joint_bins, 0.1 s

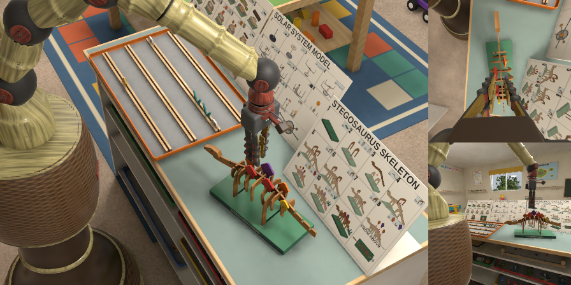R joints 14 25 23 79 0 53 -140, 662 -156 243, 0 -1 -100, 81 59 -1, 20. Torso joints 249. Camera 462 -1217 1466, 5 67 -74, 100 -9 -1

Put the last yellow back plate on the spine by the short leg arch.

123 121 132 138 128 122 135 39 128
